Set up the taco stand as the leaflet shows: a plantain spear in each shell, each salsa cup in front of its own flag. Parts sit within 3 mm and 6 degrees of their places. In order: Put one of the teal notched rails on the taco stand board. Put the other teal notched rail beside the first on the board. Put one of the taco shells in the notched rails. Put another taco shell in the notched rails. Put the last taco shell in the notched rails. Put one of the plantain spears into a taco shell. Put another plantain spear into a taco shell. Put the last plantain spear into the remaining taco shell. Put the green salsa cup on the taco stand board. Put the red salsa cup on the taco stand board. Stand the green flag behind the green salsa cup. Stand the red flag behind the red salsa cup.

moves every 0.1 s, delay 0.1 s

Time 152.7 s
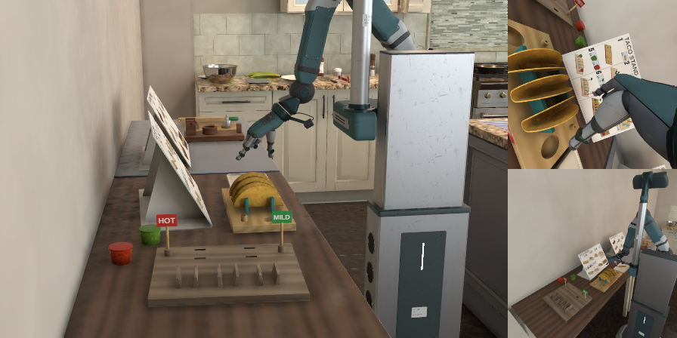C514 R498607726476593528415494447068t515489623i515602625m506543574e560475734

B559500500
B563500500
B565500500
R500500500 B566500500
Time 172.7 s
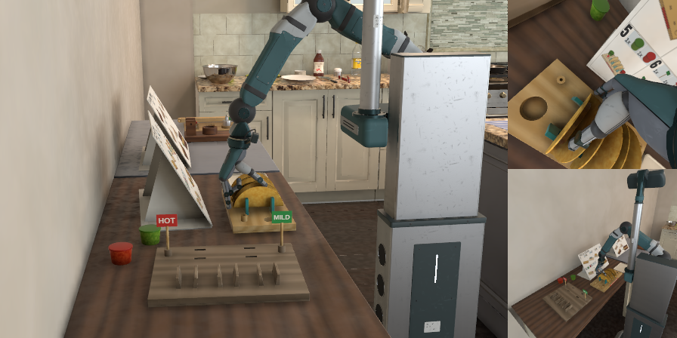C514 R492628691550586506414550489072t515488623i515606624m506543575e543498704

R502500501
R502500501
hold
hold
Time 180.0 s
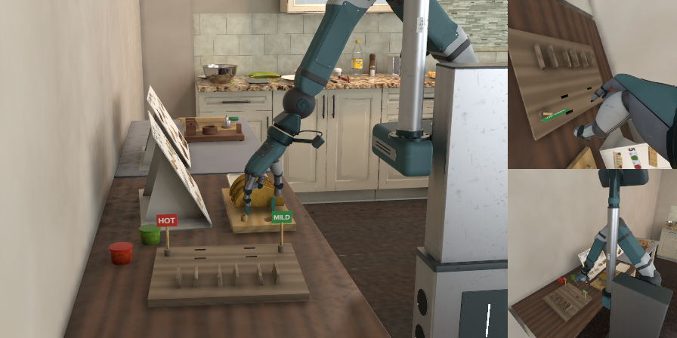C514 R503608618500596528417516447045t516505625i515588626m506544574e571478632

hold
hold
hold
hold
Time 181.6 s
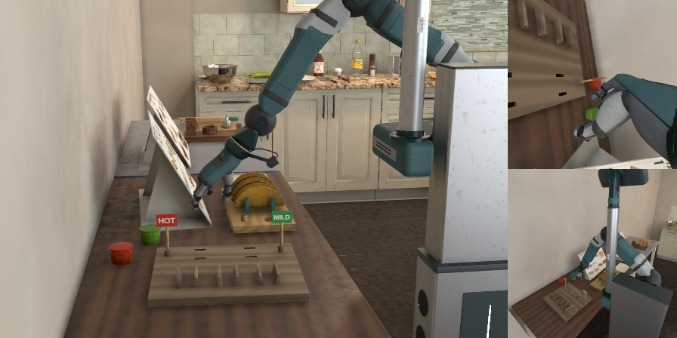C514 R469615630479590538420506441045t516505625i515588626m506544574e556493635

R454512518507496509500
R454512518507496509500
R454513517507496509500
R457513517507496509500
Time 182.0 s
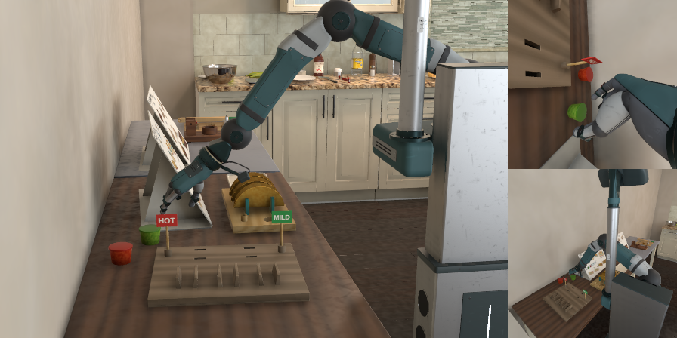C514 R448620638465583544423502436045t516505625i515588626m506544574e547507638

R464514514506497507500
R472513510505498506500
R482511506503498504500
R491509503502499503500
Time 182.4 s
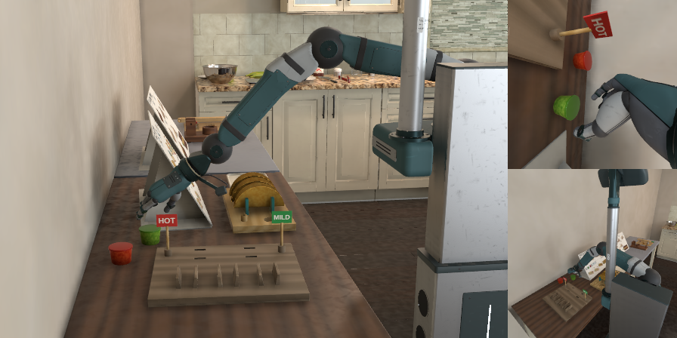C514 R433626644457576549425500433045t516505625i515588626m506544574e541523640

R497505501
hold
hold
hold
hold
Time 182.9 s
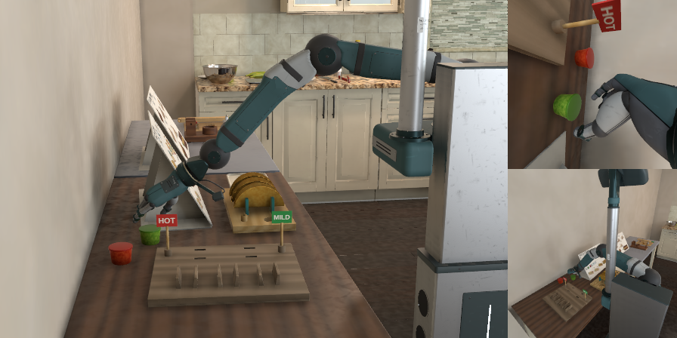C514 R432628644455574550426500433045t516505625i515588626m506544574e540527641

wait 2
R500506499
R501513497
R501518497
R501518498500500500500
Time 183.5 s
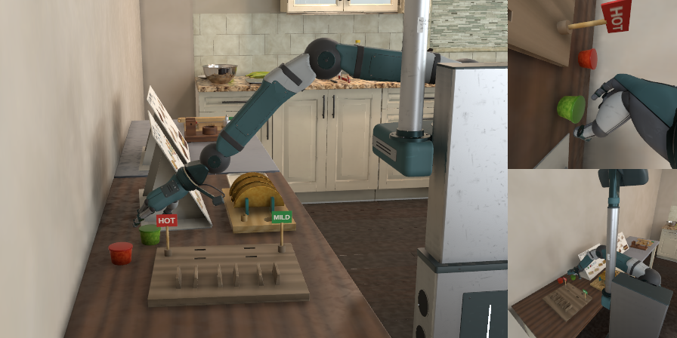C514 R432631644455574549426500433045t516505625i515588626m506544574e540529640

R501516499
R500512500
R500507500
hold
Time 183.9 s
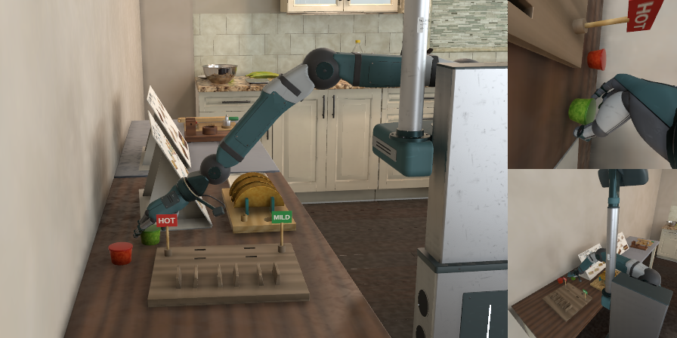C514 R432638643455574549426500433045t516505625i515588626m506544574e539535640

hold
Rt500504500i500496500
hold
Ri500496500
Rt499504500i500495500
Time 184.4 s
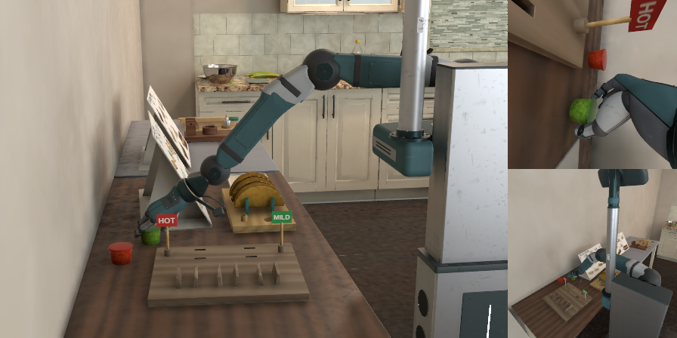C514 R432638643455574549426500433040t516509625i515584626m506544574e539536640

hold
Rt500504500i500495500
Rt500503500i500495500
Rt500503500i500495500
Rt500503500i500495500
Rt500501500i500498500
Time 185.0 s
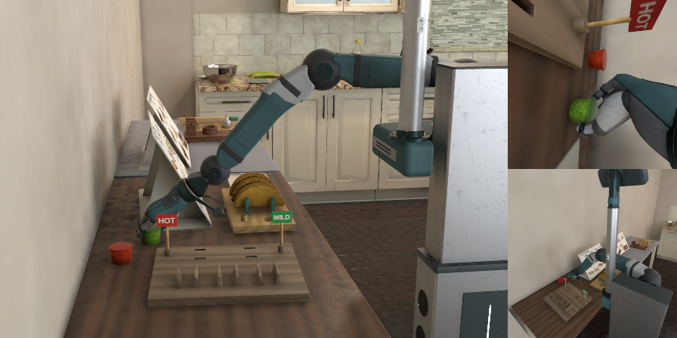C514 R432638643455574549426500433033t515513625i515577626m506544574e539536640

Rt500505499i500495499m500500498
Rt500506499i500494499m500500497
Rt500508499i500493499m500500497
Rm500500497
Ri501493499m500500497
Rm500500497
Rm500500497
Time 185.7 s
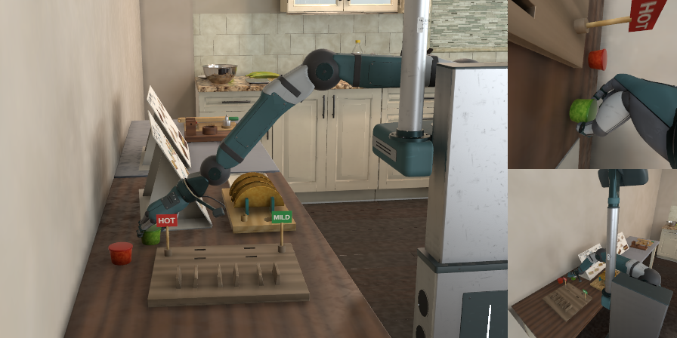C514 R432638643455574549426500433031t515514624i515576625m506544570e539536640

R501498500
R501492500m500500497
R504486501
R515483505
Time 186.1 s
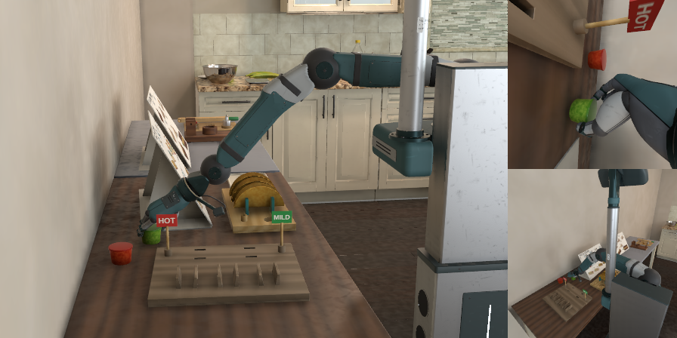C514 R432637643455574549426500433031t515514624i515576625m506544567e539534640

R528484510500502500500
R539485515
R546487518500503499500
R549489518500503499500
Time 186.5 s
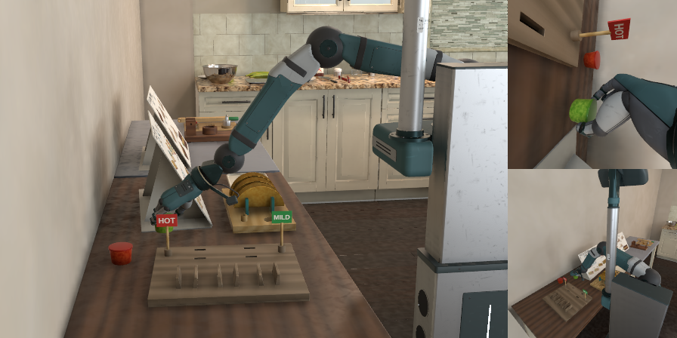C514 R443630647455574550425499434031t515514624i515576625m506544565e542520642

R550490519500504500500
R551492520500504500500
R551493520500504499500
R550493520500504499500
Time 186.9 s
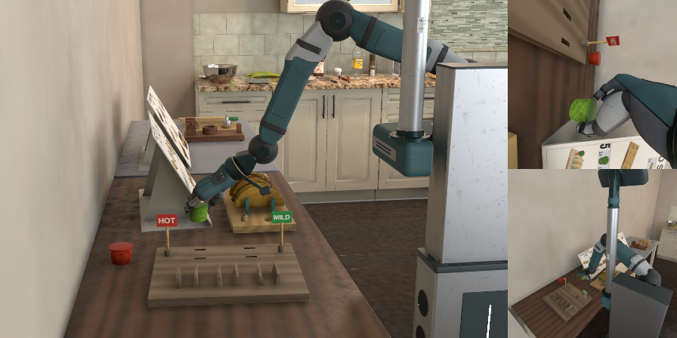C514 R464626654458574552422499438031t515514624i515576625m506544565e548506645

R551494520500505499500
R551495521500505500500
R551497521500505500500
R550500520500506499500
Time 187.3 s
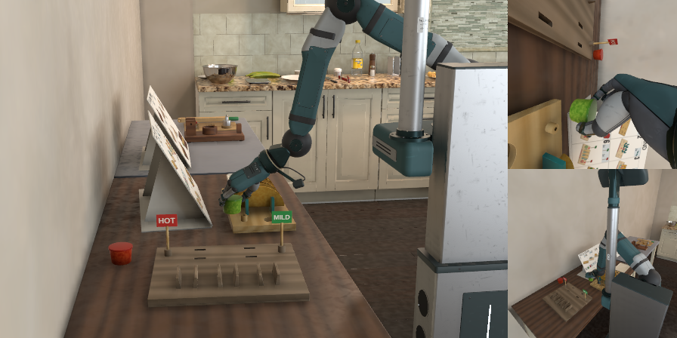C514 R486623662461574555418499443031t515514624i515576625m506544565e553497650

R548503519500506499500
R539508517501505500500
R529514513501504500500
R517515508
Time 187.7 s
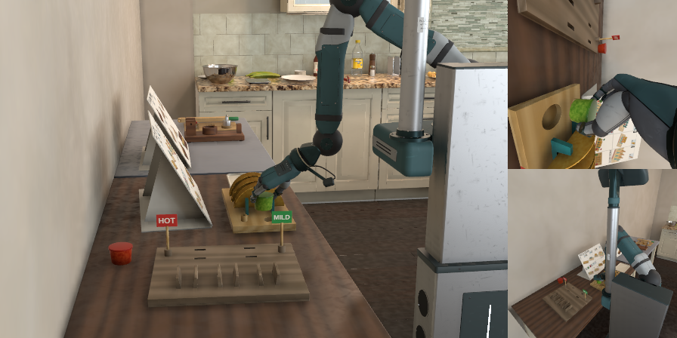C514 R506624669466574557414499450031t515514624i515576625m506544565e556495655

R508512504
R503507502
hold
hold
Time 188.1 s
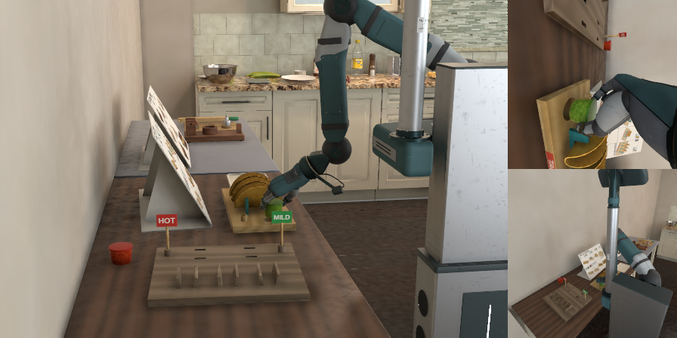C514 R511629671467574558413500451031t515514624i515576625m506544565e553499657

hold
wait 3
R500503500500501501500
R499507500
R499510500500500501500
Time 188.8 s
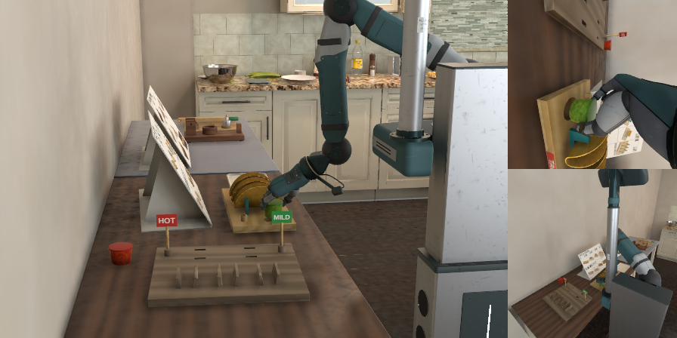C514 R511630672467574558413499452031t515514624i515576625m506544565e553500657

R500510500
R501509500
R501507500
R500504500
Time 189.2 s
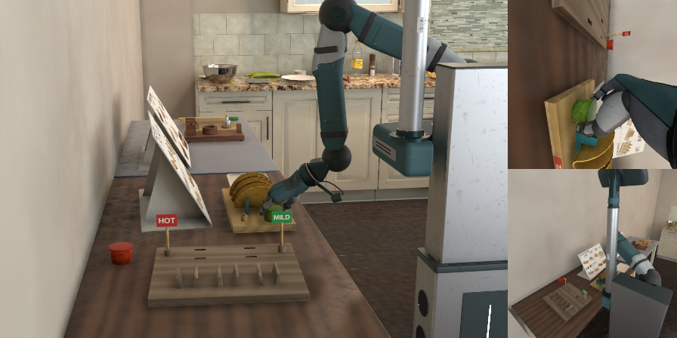C514 R510634672467574559412499452031t515514624i515576625m506544565e550505658

hold
hold
Rt500505500i500495500m500501499
Rt500502500i500498500m500500499
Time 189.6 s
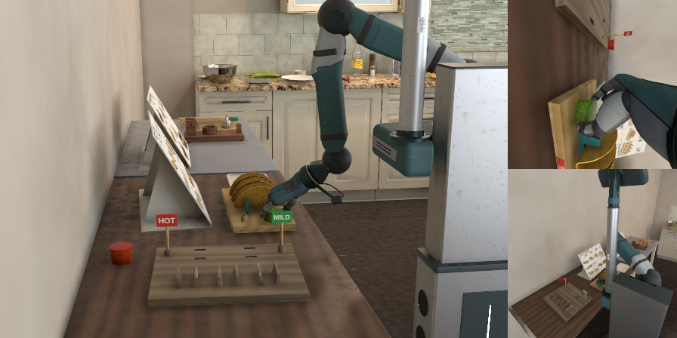C514 R510635672467574559412499452031t515514624i515576625m506544565e550506658

Rt500499500i500501500m500499500
Rt500497500i500503500m500499501
Rt500495500i500505500
Rt500491500i500511500m500500504
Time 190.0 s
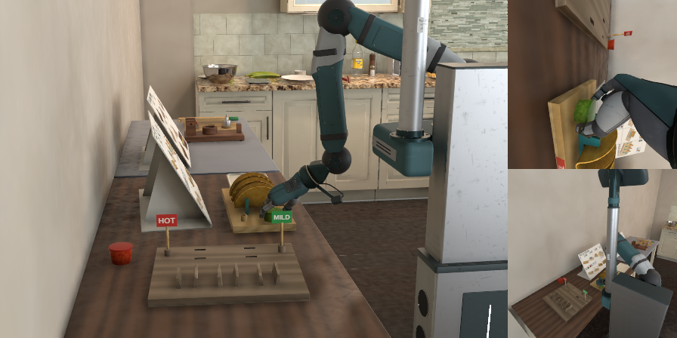C514 R510635672466574558412499452034t515511624i515578625m506543565e550506658

Rt500494500i500509500m500500506
Rt500498500m500500506
Ri500501500m500500505
hold
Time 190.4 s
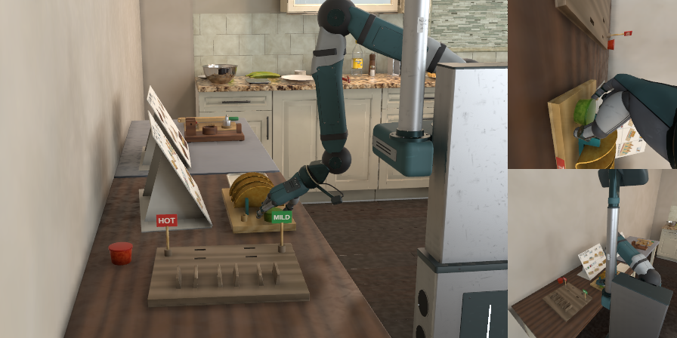C514 R510635672466574558412499452045t515505624i515587625m506543571e550506658

Rm500500502
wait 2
R501493500
R499486500499501500500t500499500i500501500
R493480498496502501500
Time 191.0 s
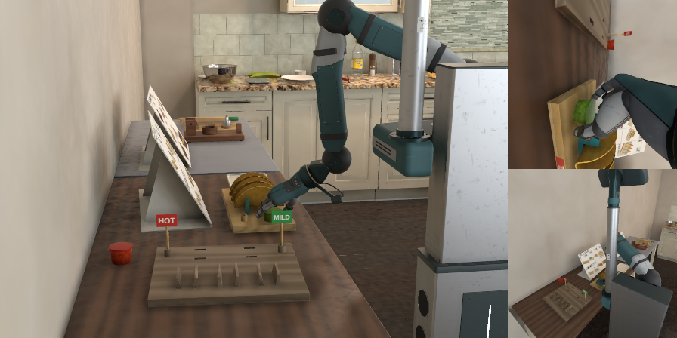C514 R510634672467574558412499452044t515506624i515587626m506543574e550505658

R485477495493504502500
R472480490489505502500
R460484486486506502500
R454489483484507503500
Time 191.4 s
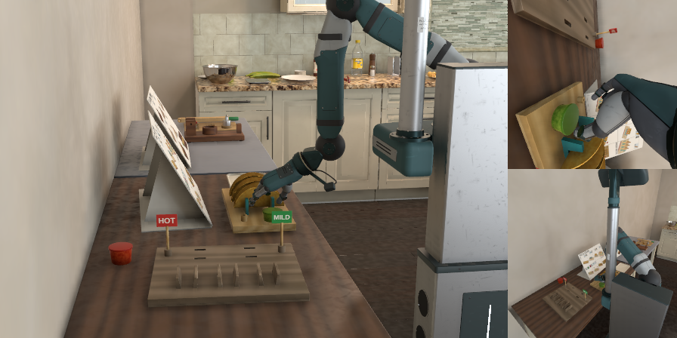C514 R504626669468579552410492457045t515505624i515588626m506543574e555496655

R454492482483508503500
R455494481484508502500
R457495479484507502500
R459497479484508502500
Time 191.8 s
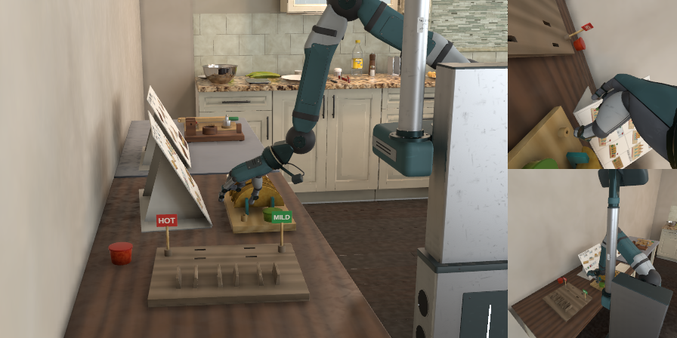C514 R484622661470589536406480471045t515505624i515588626m506543574e554496651

R459497479484508502500
R461498480484508502500
R463498480484508502500
R465499480485508502500
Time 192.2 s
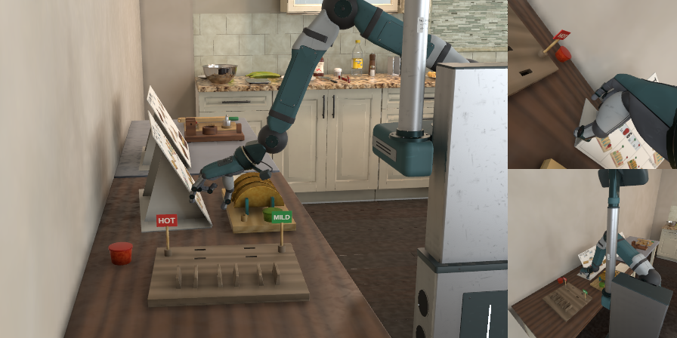C514 R466622652471594517404473488045t515505624i515588626m506543574e550501647

R465500480485508501500
R466500480484509501500
R468500480484509501500
R470501480485508501500
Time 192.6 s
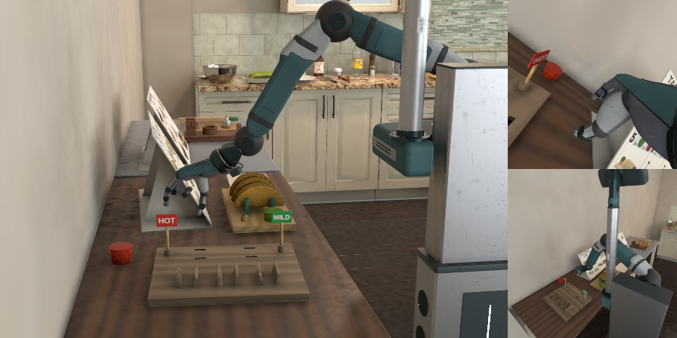C514 R451622643471596498404472507045t515505624i515588626m506543574e546509644

R471501481485509501500
R472501481484509501500
R474502481484509501500
R475502481485509500500
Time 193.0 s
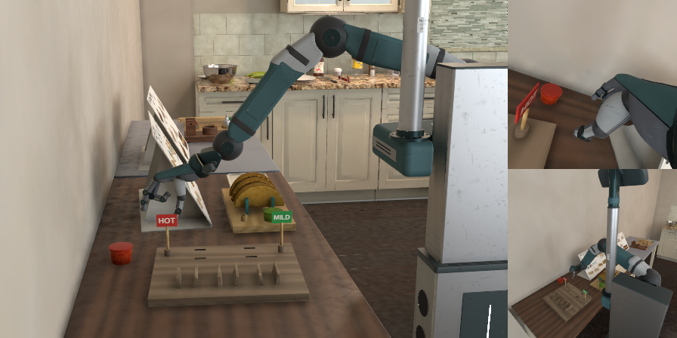C514 R438622634470593480407475526045t515505624i515588626m506543574e543518641

R476502481485509500500
R478503481485509500500
R480504481485509500500
R483504481485509500500
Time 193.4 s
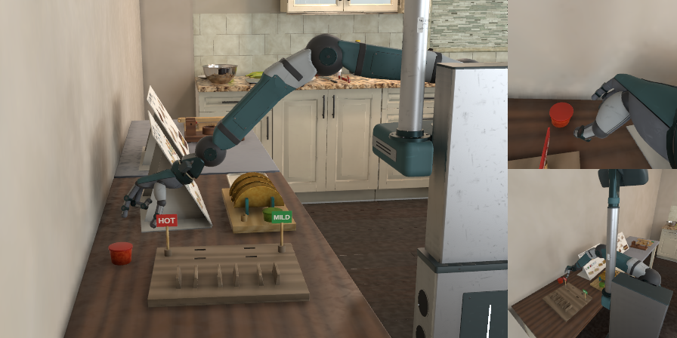C514 R427623625467587463411484543045t515505624i515588626m506543574e540528638

R485505482485508500500
R489506484488507500500
R493507487490506500500
R496507492493504500500
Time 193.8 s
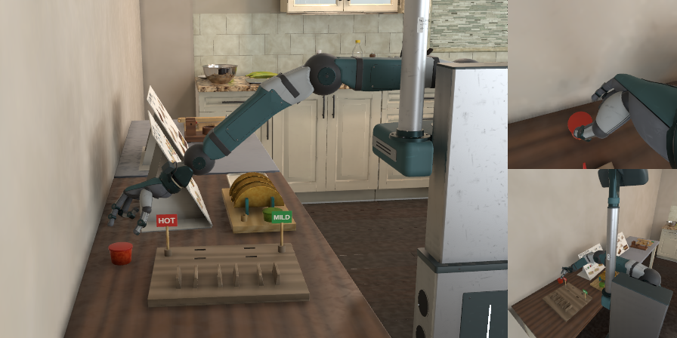C514 R421625616462578450417496556045t515505624i515588626m506543574e539539635

R498507495496502500500
R500505498498501500500
hold
hold
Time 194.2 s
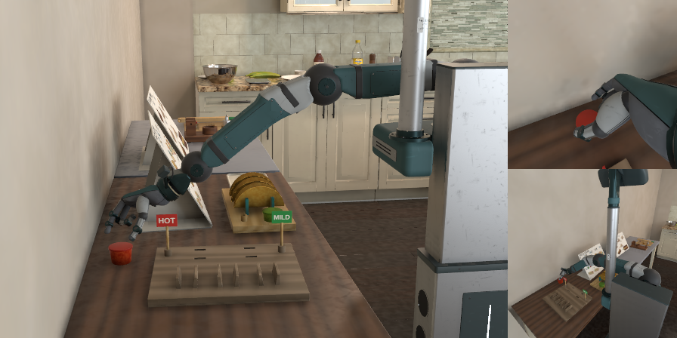C514 R419628613460574446420500559045t515505624i515588626m506543574e539544634

hold
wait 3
R501506499
R501513499
R501518499
